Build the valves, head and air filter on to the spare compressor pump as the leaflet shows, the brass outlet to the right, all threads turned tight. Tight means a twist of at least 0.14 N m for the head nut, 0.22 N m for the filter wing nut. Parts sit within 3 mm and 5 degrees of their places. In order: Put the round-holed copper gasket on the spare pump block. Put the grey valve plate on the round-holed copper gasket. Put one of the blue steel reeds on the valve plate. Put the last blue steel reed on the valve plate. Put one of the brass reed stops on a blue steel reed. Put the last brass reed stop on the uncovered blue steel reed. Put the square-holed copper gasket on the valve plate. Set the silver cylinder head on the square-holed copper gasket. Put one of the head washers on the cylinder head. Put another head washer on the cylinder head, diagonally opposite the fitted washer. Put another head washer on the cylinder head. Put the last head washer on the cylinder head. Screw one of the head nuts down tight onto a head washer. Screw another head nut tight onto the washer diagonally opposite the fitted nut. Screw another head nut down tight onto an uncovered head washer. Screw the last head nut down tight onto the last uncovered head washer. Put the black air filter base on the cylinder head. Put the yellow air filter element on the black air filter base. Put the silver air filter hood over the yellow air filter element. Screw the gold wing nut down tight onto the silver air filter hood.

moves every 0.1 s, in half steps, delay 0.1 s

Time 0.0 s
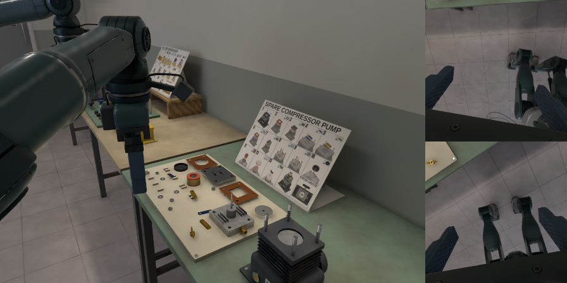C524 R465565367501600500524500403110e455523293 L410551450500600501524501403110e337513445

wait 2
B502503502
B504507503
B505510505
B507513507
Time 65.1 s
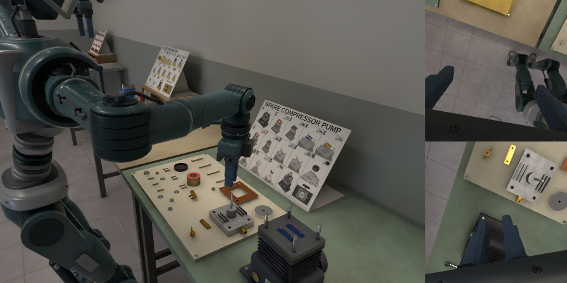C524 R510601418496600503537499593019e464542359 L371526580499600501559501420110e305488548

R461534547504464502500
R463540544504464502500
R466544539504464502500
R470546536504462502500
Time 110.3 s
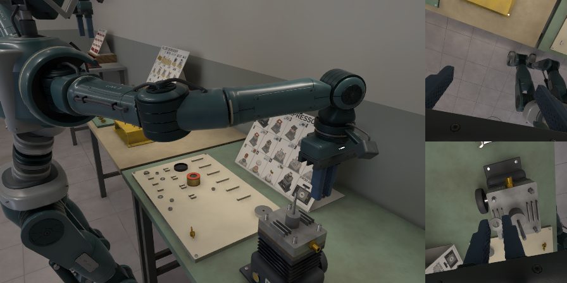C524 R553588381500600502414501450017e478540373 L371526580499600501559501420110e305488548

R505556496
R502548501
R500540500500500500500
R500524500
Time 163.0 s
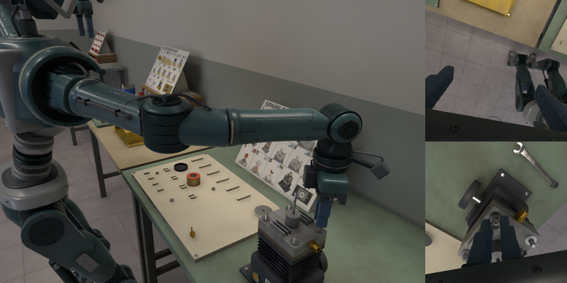C524 R554602380501600501483501401012e478546374 L371526580499600501559501420110e305488548

R500512500
R500514500
R500512500
R500508500
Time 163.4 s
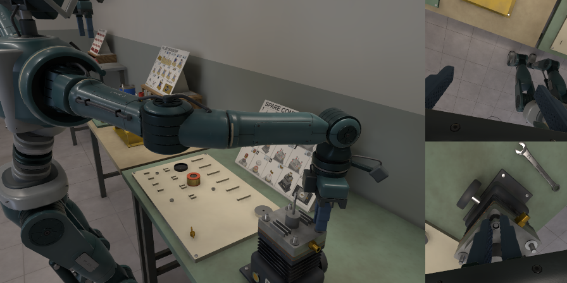C524 R554604380501600501486501401012e479546374 L371526580499600501559501420110e305488548

hold
hold
hold
R500504500500544500500
R500504500500590500500
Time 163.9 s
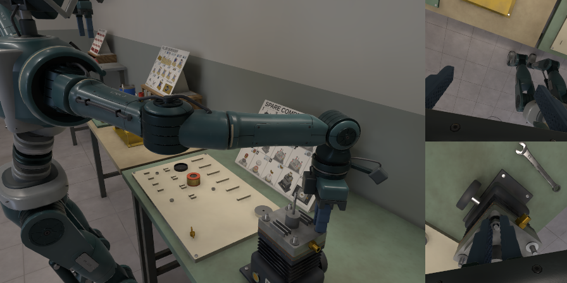C524 R554605380501600500486501401012e479546374 L371526580499600501559501420110e305488548

R500504500500614500500
R500502500500616500500
R500502500500616500500
R500502500500618500500
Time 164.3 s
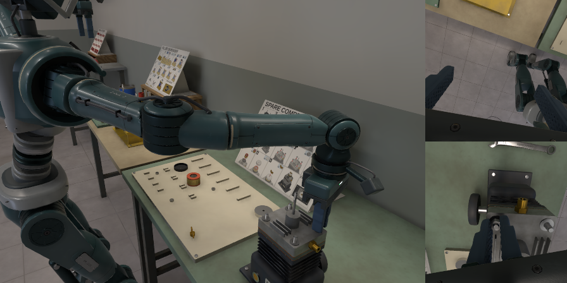C524 R554605380501600500432501426012e479547374 L371526580499600501559501420110e305488548

R500502500500618500500
R500502500502614501500
R500502500502614501500e503492499
R500502500500616500500
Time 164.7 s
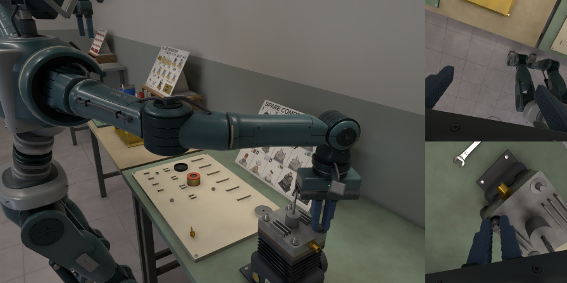C524 R554605380501600500400501501012e479547374 L371526580499600501559501420110e305488548

R498502499500616500500
R498502499500616500500
R498502499500614500500
R500502500499616502500
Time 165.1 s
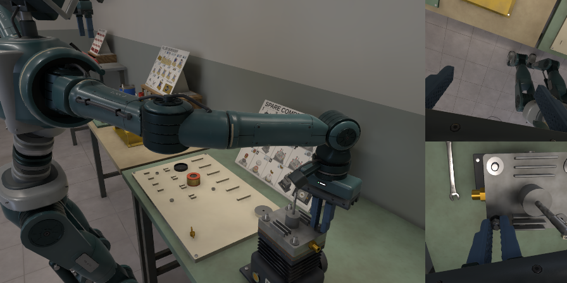C524 R554605380501600501432500574012e478546374 L371526580499600501559501420110e305488548

R500502500499616502500
R500502500500614500500
R498502499500614500500
R498502499500614500500
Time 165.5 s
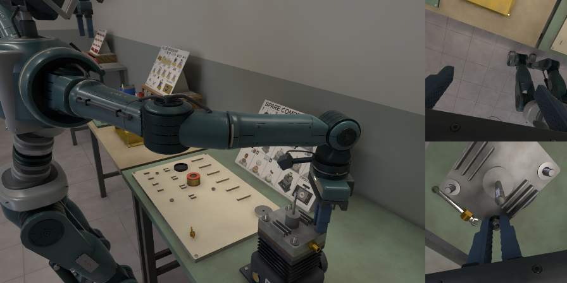C524 R554605380501600500509499600012e479546374 L371526580499600501559501420110e305488548

R498500499500616500500
R500500500502616501500
R500500500502614501500
R500500500500614500500
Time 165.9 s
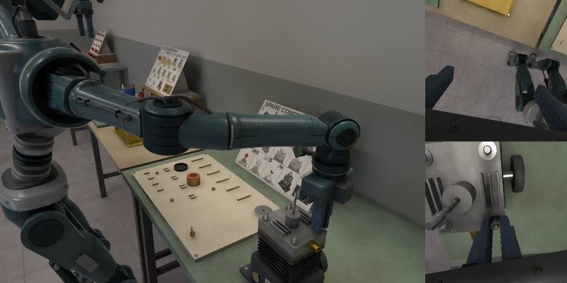C524 R554605380501600501585499553012e478547374 L371526580499600501559501420110e305488548

R500500500499614502500
R500500500499616502500
R500500500500614500500
R500500500500616500500
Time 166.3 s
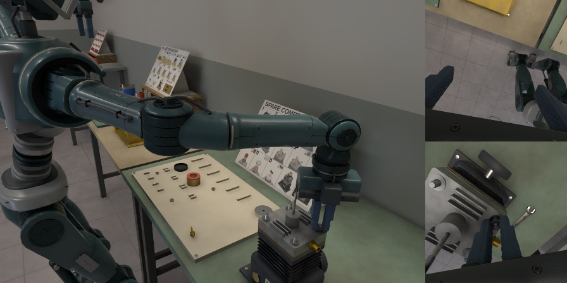C524 R554605380501600500597500474012e479547374 L371526580499600501559501420110e305488548

R500500500500616500500e498496499
R500500500500608500500
R500500500500568500500
R500500500500528500500
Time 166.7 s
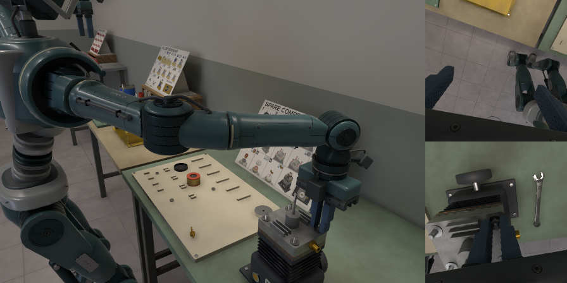C524 R554605380501600500556500417012e479546374 L371526580499600501559501420110e305488548

hold
hold
R500500500500500500510
R500500500500500500505
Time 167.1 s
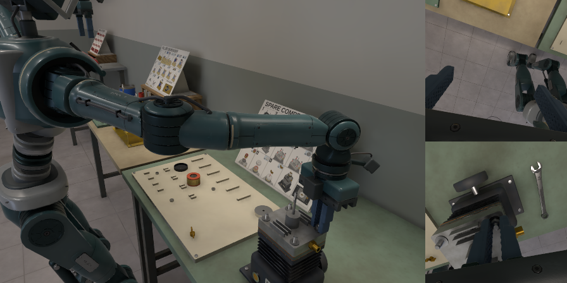C524 R554605380501600500537500407012e479547374 L371526580499600501559501420110e305488548

hold
hold
R500498500500498500500
R500490500500484500500
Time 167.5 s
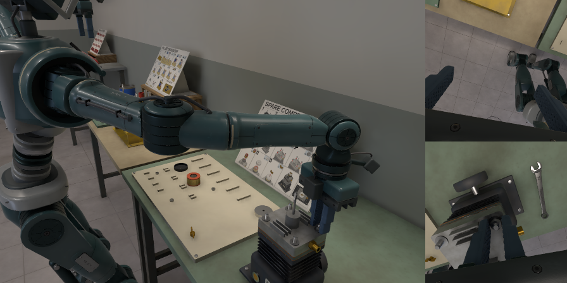C524 R554605380501600500537500407017e479547374 L371526580499600501559501420110e305488548

R500484500500464500500
R500488500500432500500
R500494500500402500500
R500500500500388500500
